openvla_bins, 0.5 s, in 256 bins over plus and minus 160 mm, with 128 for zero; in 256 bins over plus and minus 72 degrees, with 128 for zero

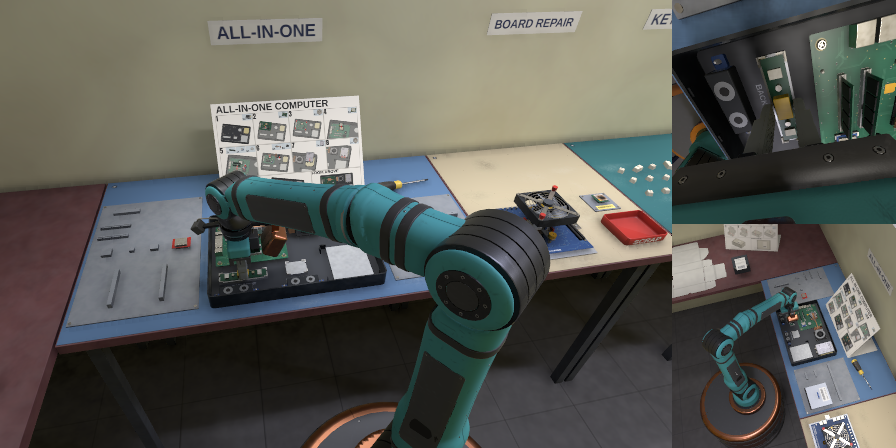R -224 110 1027, -3 76 65, -21 -64 74, 24. Camera 786, 3 -76 -65

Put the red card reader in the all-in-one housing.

94 88 120 128 128 128 90
